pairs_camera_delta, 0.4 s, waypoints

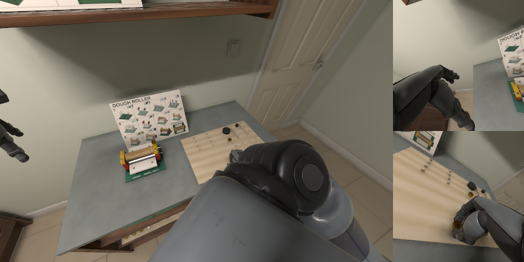R 213 186 766, -1 68 73, -1 -73 68, 15, tips 16 32 123, 25 65 124, 6 63 124, -13 40 63. L -476 38 349, 0 68 73, 80 44 -41, 96, tips 17 13 122, 29 -106 123, 6 -107 125, -18 -107 121. Base. Head -53 47. Camera 712, 0 -68 -73

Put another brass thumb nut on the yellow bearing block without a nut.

R: position x=+0 y=-3 z=-4 grip=-15 thumb thumb_x=+3 thumb_y=+24 thumb_z=-9 index index_x=-1 index_y=-15 index_z=-5 middle middle_x=+0 middle_y=-11 middle_z=-5 ring ring_x=+0 ring_y=+0 ring_z=-4 | L: position x=+0 y=+0 z=+0
